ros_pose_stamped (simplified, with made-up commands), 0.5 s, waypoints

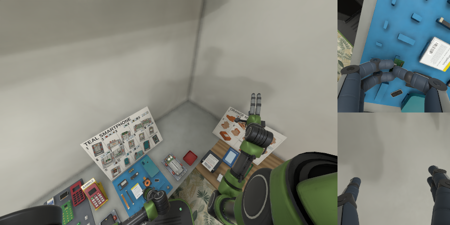R 500 -538 1274, 87 -46 20, -3 34 94, 126, tips 0 -75 146, 12 74 147, -12 74 147. L 227 93 782, 7 8 -99, 60 79 11, 0, tips 0 7 130, 12 -8 132, -12 -4 130. Base. Camera 110 -11 1707, 67 -9 -73, -13 -99 0
right_pose: {position: {x: 0.5003, y: -0.5385, z: 1.2739}, orientation: {x: 0.490, y: 0.403, z: 0.298, w: 0.713}}
right_gripper: {position: 0.1261}
right_thumb: {thumb_x: 0.0000, thumb_y: -0.0749, thumb_z: 0.1456}
right_index: {index_x: 0.0115, index_y: 0.0737, index_z: 0.1467}
right_middle: {middle_x: -0.0115, middle_y: 0.0737, middle_z: 0.1467}
left_pose: {position: {x: 0.2267, y: 0.0932, z: 0.7819}, orientation: {x: 0.320, y: 0.946, z: 0.051, w: 0.017}}
left_gripper: {position: 0.0000}
left_thumb: {thumb_x: 0.0000, thumb_y: 0.0069, thumb_z: 0.1297}
left_index: {index_x: 0.0115, index_y: -0.0084, index_z: 0.1316}
left_middle: {middle_x: -0.0115, middle_y: -0.0042, middle_z: 0.1297}
base: {forward: 0.0000, left: 0.0000, turn_left: 0.000}

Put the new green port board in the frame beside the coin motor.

right_pose: {position: {x: 0.5006, y: -0.5389, z: 1.2736}, orientation: {x: 0.493, y: 0.405, z: 0.296, w: 0.711}}
right_thumb: {thumb_x: 0.0000, thumb_y: -0.0748, thumb_z: 0.1456}
right_index: {index_x: 0.0115, index_y: 0.0736, index_z: 0.1468}
right_middle: {middle_x: -0.0115, middle_y: 0.0736, middle_z: 0.1468}
left_pose: {position: {x: 0.2389, y: 0.0713, z: 0.8019}, orientation: {x: 0.319, y: 0.946, z: 0.049, w: 0.016}}
left_thumb: {thumb_x: 0.0000, thumb_y: 0.0033, thumb_z: 0.1277}
left_index: {index_x: 0.0115, index_y: -0.0033, index_z: 0.1286}
left_middle: {middle_x: -0.0115, middle_y: -0.0037, middle_z: 0.1290}
base: {forward: 0.0001, left: 0.0001, turn_left: 0.000}
